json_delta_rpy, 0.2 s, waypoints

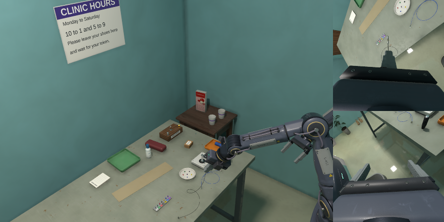R 419 -65 953, 22 72 -65, 89 -42 -16, 110. L 557 446 1069, 51 24 -83, -51 -69 -51, 0. Base. Camera -157 1170 1994, 70 -50 -50, -61 -79 -7

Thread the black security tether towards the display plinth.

{"right": {"position": {"x": -0.1, "y": -0.1, "z": 0.0}, "rotation": {"roll": 0.0, "pitch": -0.1, "yaw": 0.0}}, "left": {"position": {"x": -14.4, "y": -2.5, "z": 53.3}, "rotation": {"roll": -0.3, "pitch": 1.1, "yaw": 0.4}}}
